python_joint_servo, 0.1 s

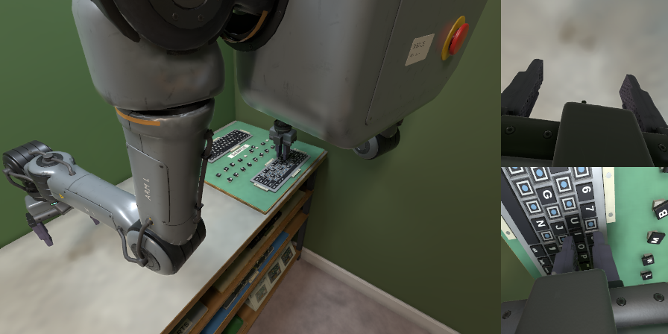R joints -4 6 12 95 -57 -89 -58, 386 -319 47, 3 -12 -99, 97 23 0, 22. L joints 5 2 22 94 1 -100 -23, 433 409 104, 0 0 -100, 0 -100 0, 94. Torso joints 594. Base. Camera -187 342 606, 62 -53 -58, -65 -76 0
right.servo_j([-0.067, 0.108, 0.212, 1.656, -0.989, -1.558, -1.016])
right.gripper.move(0.022)
left.servo_j([0.089, 0.041, 0.382, 1.641, 0.024, -1.739, -0.408])
left.gripper.move(0.094)
torso.move(0.594)
base.move(0.000, 0.000, 0.000)

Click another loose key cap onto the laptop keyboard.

right.servo_j([-0.006, -0.003, 0.377, 1.590, -1.055, -1.586, -1.125])
